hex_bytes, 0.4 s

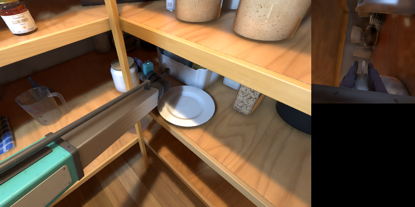R -140 463 798, -54 0 84, 0 100 0, 30. Camera 565, -4 71 71, 100 6 0

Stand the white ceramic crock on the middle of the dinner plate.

804801813800800800FF8
